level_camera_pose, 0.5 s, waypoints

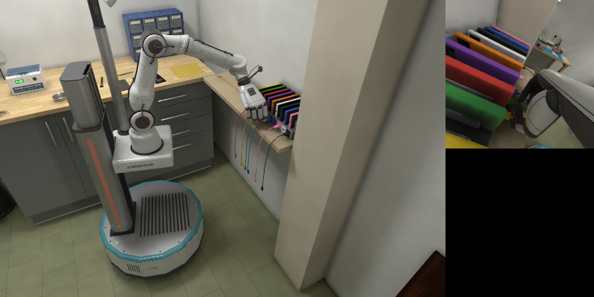R 182 812 1282, 17 98 7, 39 -1 -92, 4, tips 25 48 155, 25 84 157, 9 62 105, -14 57 94, -30 56 85. Base. Camera 1728, -1 61 79, 100 1 0
R546703571517598507539499408004t500500500i500500500m500500500r500500500l500500500 B500500500

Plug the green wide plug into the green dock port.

R546703571517598506539499408000t500506500i501490500l500500499
